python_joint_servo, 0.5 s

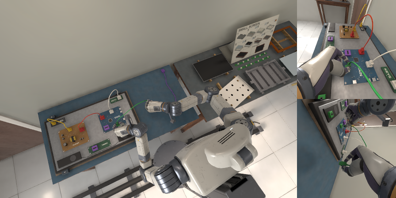R joints 53 21 -72 122 16 -70 -6, 494 73 134, 72 -5 -69, 13 99 6, 4, tips 15 33 124, 16 60 125, 7 45 63, -10 43 56, -22 42 51. L joints 3 11 -7 132 -31 -104 105, 479 324 87, 66 -1 -75, 9 -99 9, 2, tips 13 -35 124, 19 -59 126, 7 -45 63, -10 -42 56, -22 -42 51. Torso joints 664. Base. Camera 198 294 1166, 29 -21 -93, -49 -87 4
right.servo_j([0.932, 0.360, -1.259, 2.122, 0.287, -1.218, -0.112])
right.gripper.move(0.004)
right.move_thumb(0.015, 0.033, 0.124)
right.move_index(0.016, 0.060, 0.125)
right.move_middle(0.007, 0.045, 0.063)
right.move_ring(-0.010, 0.043, 0.056)
right.move_little(-0.022, 0.042, 0.051)
left.servo_j([0.058, 0.195, -0.121, 2.296, -0.533, -1.812, 1.828])
left.gripper.move(0.002)
left.move_thumb(0.013, -0.035, 0.124)
left.move_index(0.019, -0.059, 0.126)
left.move_middle(0.007, -0.045, 0.063)
left.move_ring(-0.010, -0.042, 0.056)
left.move_little(-0.022, -0.042, 0.051)
torso.move(0.664)
base.move(0.000, 0.000, 0.000)

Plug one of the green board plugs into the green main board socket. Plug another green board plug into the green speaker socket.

right.gripper.move(0.000)
right.move_thumb(0.016, 0.042, 0.122)
right.move_index(0.017, 0.052, 0.122)
right.move_ring(-0.011, 0.043, 0.055)
left.servo_j([0.044, 0.194, -0.119, 2.291, -0.533, -1.795, 1.836])
left.gripper.move(0.000)
left.move_thumb(0.017, -0.054, 0.117)
left.move_index(0.019, -0.040, 0.118)
left.move_ring(-0.011, -0.042, 0.056)
